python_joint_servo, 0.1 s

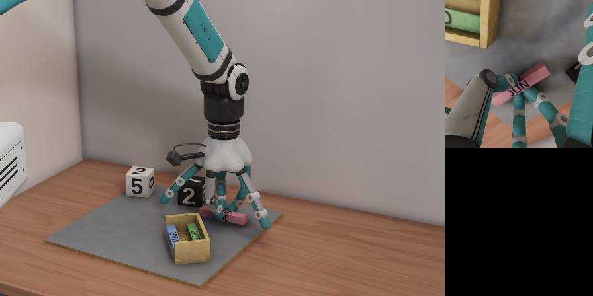R joints 28 67 71 0 42 -5, 624 -306 29, -1 0 -100, 91 -40 -1, 13, tips 0 -15 146, 108 -36 133, 8 12 146, -8 12 146, -108 -35 134. Torso joints 764. Base. Camera -652 -427 618, 94 9 -34, 10 -100 1
arm.servo_j([0.497, 1.164, 1.240, -0.002, 0.741, -0.079])
arm.gripper.move(0.013)
arm.move_thumb(0.000, -0.015, 0.146)
arm.move_index(0.108, -0.036, 0.133)
arm.move_middle(0.008, 0.012, 0.146)
arm.move_ring(-0.008, 0.012, 0.146)
arm.move_little(-0.108, -0.035, 0.134)
torso.move(0.764)
base.move(0.000, 0.000, 0.000)

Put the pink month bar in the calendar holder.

arm.servo_j([0.496, 1.106, 1.279, 0.005, 0.783, 0.087])
arm.gripper.move(0.000)
arm.move_thumb(0.000, -0.004, 0.140)
arm.move_index(0.102, -0.034, 0.138)
arm.move_middle(0.004, 0.004, 0.142)
arm.move_ring(-0.004, 0.006, 0.142)
arm.move_little(-0.102, -0.033, 0.138)
